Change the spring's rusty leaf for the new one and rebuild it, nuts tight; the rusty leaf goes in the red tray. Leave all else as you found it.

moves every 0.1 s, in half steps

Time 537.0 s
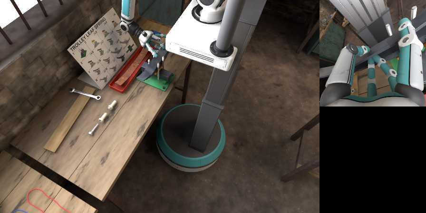C557 R497729502581539455463592513011t500474647i590471645m505503645r492503650l397466638e474608513

Rl498500498
Rl499500499
R504498499m499496498r501499500
R503498501m499498499l497499498
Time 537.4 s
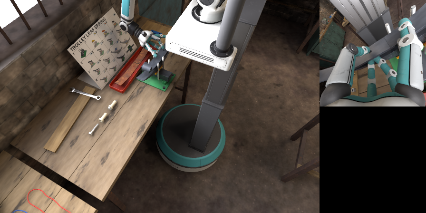C557 R497729502581539456463592513011t500475647i590471645m505505646r491503650l400468640e474608513

R500498500r501500500l497499498
R497498499
Rm498497498
Rm499497498
R500498500
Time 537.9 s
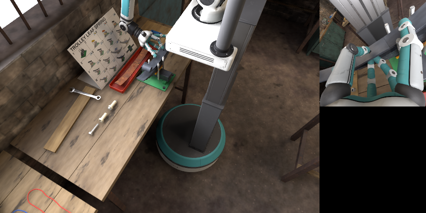C557 R496729502581539456463592513012t500475647i590471645m505505646r490503650l397467638e474608512

hold
hold
Rr503500499
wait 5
R499498503501500502500
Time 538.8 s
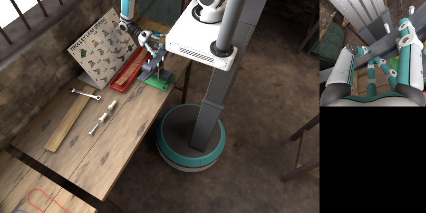C557 R496729502581539456463592513012t500475647i590471645m505505646r491503650l397467638e474608512

R497498503
R495498504m499498499
R495498504501498502500
Rr502500500
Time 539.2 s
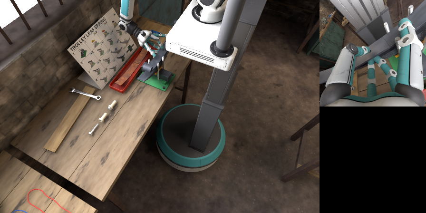C557 R495729503581540456462592513012t500475647i590471645m505506646r491503650l397467638e474608512

hold
Rm498497498
R503498501
hold
R500498500r501501500
hold
R501500502
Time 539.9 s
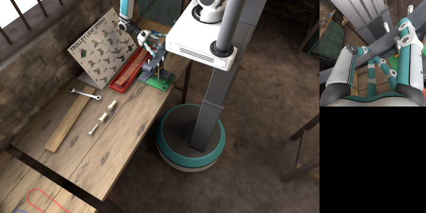C557 R495729503581540456462591513012t500475647i590471645m505506646r491503650l397467638e474608512

hold
Rm499498499
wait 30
Rm499498499
hold
hold
hold
hold
hold
hold
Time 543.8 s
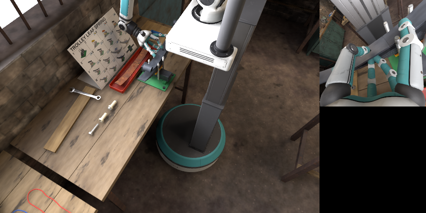C557 R494729503581540456462591513011t500475647i590471645m506505647r492503650l397467638e474608512

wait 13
R499498503501500502500
R497498503501500504500
R493498504502500506500
R491498505504500505500
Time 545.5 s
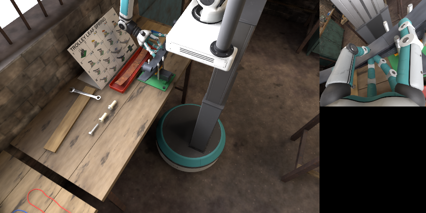C557 R494729503580542457460591514011t500475647i590471645m506505647r492503650l397467638e474607512

R490498508504500505500
R492498507503500508500m498498498r500499500
R492496507503500509500r500499500
R491496505505500509500
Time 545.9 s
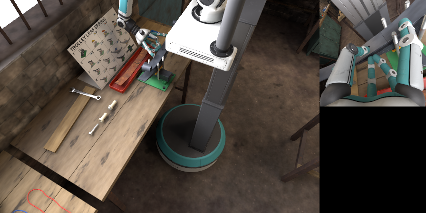C557 R491729505577547458455588516011t500475647i590471645m505503645r491504650l397467638e474604512

R493496504504500507500
R495498504
R499500503501500502500
hold
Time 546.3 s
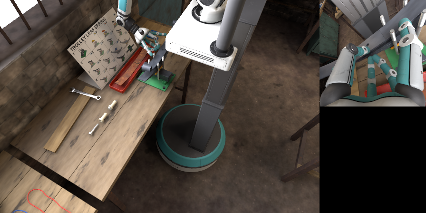C557 R489729506576551459452586518011t500475647i590471645m505503645r491503650l397467638e474602512

hold
R497480503505500509500t500508500i516495490m505511502r499506498l492497493
R491458505508500516500t500504500m507513502r496511497
R487440505512496523500t500499500m509515502r496511496
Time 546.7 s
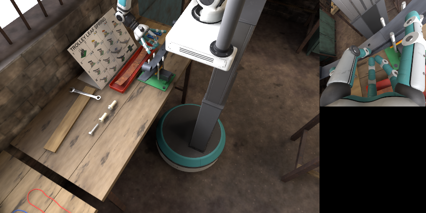C557 R488723506571559462445581521016t500480647i603467638m509512646r491508648l392465633e475595511

R482430502514492529500t500493500i511496491m509512501r492516499
R472422493513480532500t500490500i509497492m508511500r492515500l496499496
R465422484513468532500t500491500i507498494m506509500r493513501
R460426476510458528500m504506500r495508500
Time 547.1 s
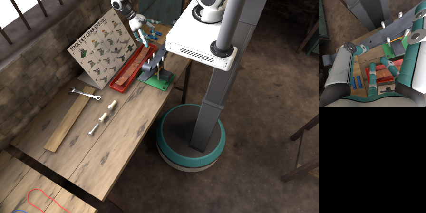C557 R480708505560578481424563516044t500469647i612463630m518524647r482524647l390464632e482570500

R461432471506452525500l496499496
R462434469504450524500l497499498
R462436469500450525500
R462436471498450524500l498499498
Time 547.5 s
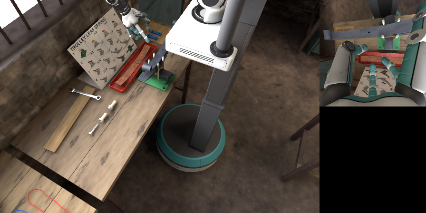C557 R471694498547588504413547486049t500468647i613463629m519526647r481527647l388464630e490552483

R463436472496450525500
R463436472493450523500
R465436472491448522500
R465436472489448523500
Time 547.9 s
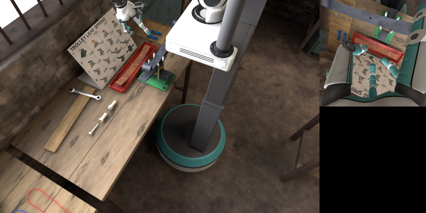C557 R461680492526596514419529449049t500468647i613463629m519526647r481527647l387463629e504540474

R463436472486450522500
R462438475486452520500
R462438475483452518500
R464440476482452515500
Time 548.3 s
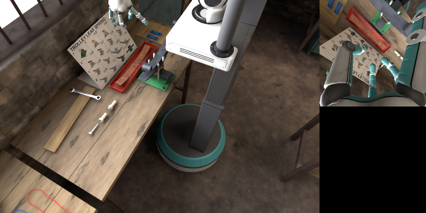C557 R452666486507599509441511420049t500468647i613463629m519526647r481527647l387463629e518533470

R468444479483456512500
R475458483484466510500
R486472490489478506500
R494486496495490504500
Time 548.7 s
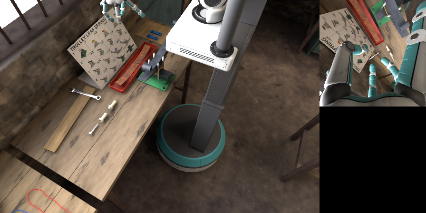C557 R446658482500600500460500408049t500468647i613463629m519526647r481527647l387463629e524531470

hold
hold
R503498503500500500500
B499500500
B492503500
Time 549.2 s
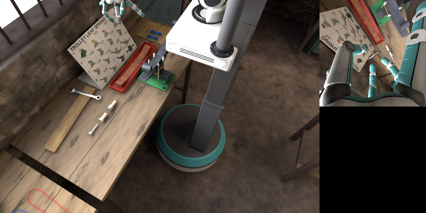C557 R446658482500600500461500408049t500468647i613463629m519526647r481527647l387463629e525531470

B480507500
R509498495 B466511500
B455514501
B448517501
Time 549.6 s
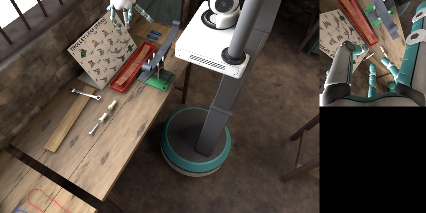C557 R459658470500600500461500408049t500468647i613463629m519526647r481527647l387463629e536531459

B446518500
B449517500
B457514500
B468510500
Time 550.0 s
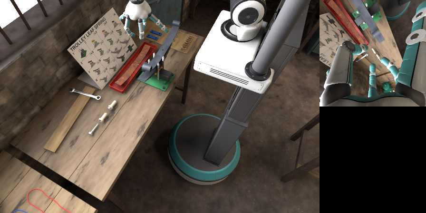C557 R475658454500600500461500408049t500468647i613463629m519526647r481527647l387463629e551531443

B481506500
hold
hold
hold
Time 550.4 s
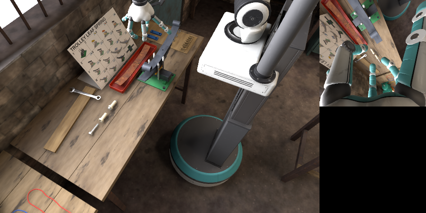C557 R476659453500600500461500408049t500468647i613463629m519526647r481527647l387463629e555531440

hold
hold
hold
hold
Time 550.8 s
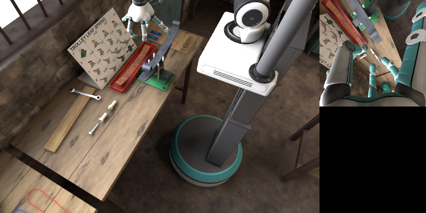C557 R477658452500600500461500408049t500468647i613463629m519526647r481527647l387463629e555531440

hold
hold
R503504501
R504512501e500514500
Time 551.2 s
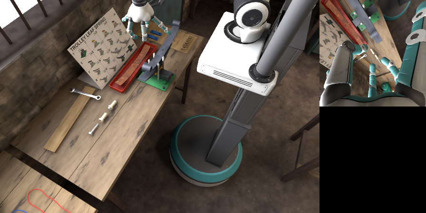C557 R476659452500600500461500408049t500468647i613463629m519526647r481527647l387463629e554531440

R504524501e502530499
R503536501e502540499
R503544501e496544501
R503550501e494544500
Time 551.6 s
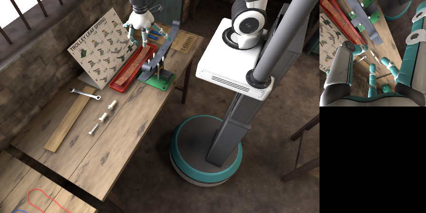C557 R476668452500600500461500408049t500468647i613463629m519526647r481527647l387463629e554539440

R503546503e496542501
R503540503e500540500
R504536501e502540499
R504538501e502540499
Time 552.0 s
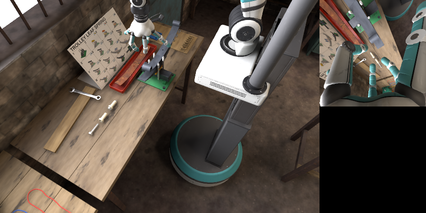C557 R477678452500600500461500408049t500468647i613463629m519526647r481527647l387463629e554548440

R503538501e500540500
R503540501e498540501
R503536501e502540499
R503538501e502540499
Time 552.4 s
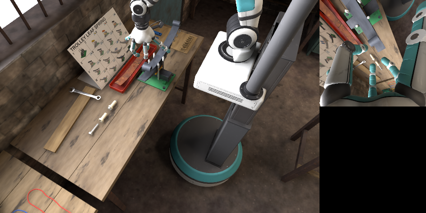C557 R476687452500600500461500408049t500468647i613463629m519526647r481527647l387463629e554557440

R503540501e500540500
R504540501e500540500
R503536501e502540499
R503536501e502540499
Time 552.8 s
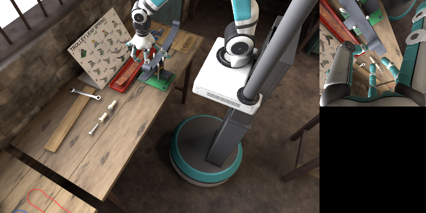C557 R476696452500600500461500408049t500468647i613463629m519526647r481527647l387463629e554566440

R503534501e504540499
R503524501e508536499
R503510501e506520498
R504502501
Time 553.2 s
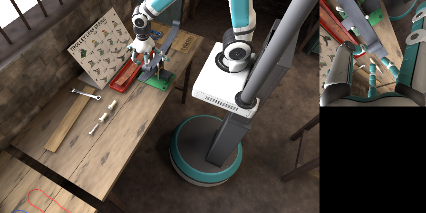C557 R476700452500600500461500408049t500468647i613463629m519526647r481527647l387463629e555574440

hold
hold
hold
hold
R508506499
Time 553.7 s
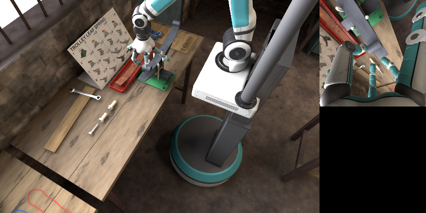C557 R476701452500600500461500408049t500468647i613463629m519526647r481527647l387463629e555573440

R511514496
R511516496500502500500
R511512496
R508506499
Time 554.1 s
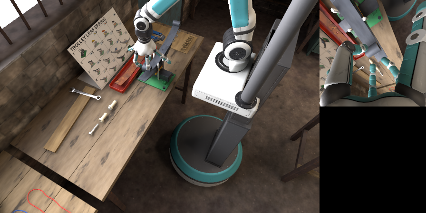C557 R478704451500600500460500408049t500468647i613463629m519526647r481527647l387463629e554574440

R504502501
hold
hold
hold
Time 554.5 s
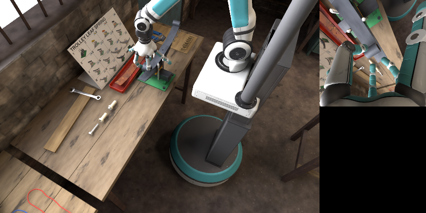C557 R479704451500600500460500408049t500468647i613463629m519526647r481527647l387463629e554574440

R503512501
R503528501
R503534501
R503530501
